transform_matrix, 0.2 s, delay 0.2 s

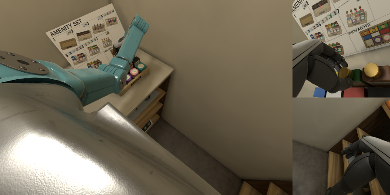R 138 -320 734, 0 0 -100, 88 -48 0, 96, tips 15 -12 123, 21 106 124, 4 106 125. L 451 528 972, 0 1 -100, 51 -86 -1, 23, tips 15 -28 124, 24 -66 125, 6 -66 125. Base. Head 40 58. Camera 85 44 1472, 40 34 -85, 65 -76 0
right matrix: 0.478 0.878 -0.004 0.138 0.878 -0.479 -0.002 -0.320 -0.004 -0.003 -1.000 0.734; gripper: 0.096; thumb: 0.015 -0.012 0.123; index: 0.021 0.106 0.124; middle: 0.004 0.106 0.125
left matrix: 0.861 0.509 0.004 0.451 0.509 -0.860 0.012 0.528 0.010 -0.008 -1.000 0.972; gripper: 0.023; thumb: 0.015 -0.028 0.124; index: 0.024 -0.066 0.125; middle: 0.006 -0.066 0.125
base: 0.000 0.000 0.000
head: 0.702 1.016

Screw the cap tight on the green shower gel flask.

left matrix: 0.997 0.081 0.003 0.452 0.081 -0.997 0.007 0.528 0.003 -0.007 -1.000 0.970; gripper: 0.004; thumb: 0.017 -0.043 0.120; index: 0.023 -0.058 0.123; middle: 0.006 -0.058 0.123
head: 0.699 1.015
